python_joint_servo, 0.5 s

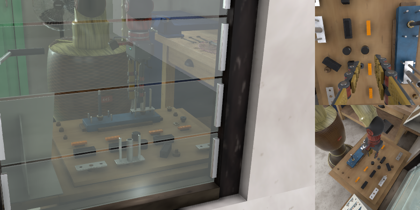R joints 4 20 28 89 0 43 -90, 614 -40 168, -1 -1 -100, -100 6 1, 31. Torso joints 259. Base. Camera 1772 -566 596, -83 43 -34, 45 89 2
arm.servo_j([0.068, 0.344, 0.486, 1.556, -0.007, 0.759, -1.573])
arm.gripper.move(0.031)
torso.move(0.259)
base.move(0.000, 0.000, 0.000)

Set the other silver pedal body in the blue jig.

arm.servo_j([0.155, 0.645, 0.383, 1.223, 0.001, 0.883, -1.658])
